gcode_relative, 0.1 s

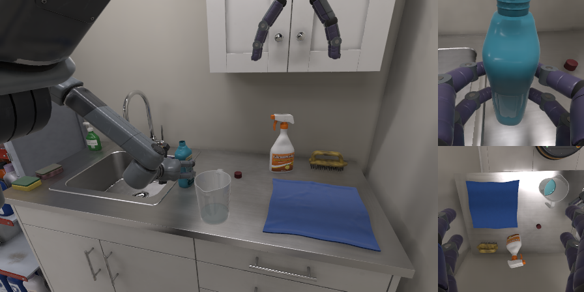R 523 -564 523, 0 0 -100, 0 100 0, 151, tips 22 -87 176, 22 87 176, -22 87 176, -22 -87 176. L 684 -170 95, 92 -12 -38, -13 -99 0, 47, tips 22 33 175, 22 -33 175, -22 -34 175, -22 33 175. Camera -102 -555 548, 88 26 -40, 27 -96 -4

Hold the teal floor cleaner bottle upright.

T1 G91 G1 X0.1 Y0.3 Z0.1
T2 G91 G1 X0.1 Y0.2 Z-1.4 A0.0 B0.0 C0.0 S31.9
